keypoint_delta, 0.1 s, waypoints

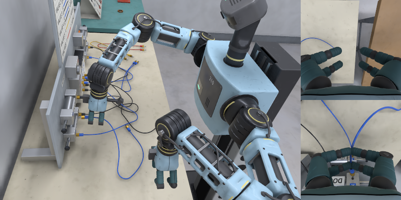R -139 705 676, -11 99 -1, 10 0 -100, 0, tips 19 -4 108, 19 6 108, -19 5 108, -19 -5 108. L 103 652 415, 0 100 0, 12 0 -99, 35, tips 19 26 110, 19 -26 110, -19 -26 111, -19 26 110. Base. Camera 842, 7 65 76, 99 -11 0

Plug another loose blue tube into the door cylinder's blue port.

R489501499497499499498499499t500513488i500480480m500481480r500519480 L500500500499500505500500496t500499500i500499500m500500500r500500500 B500500500
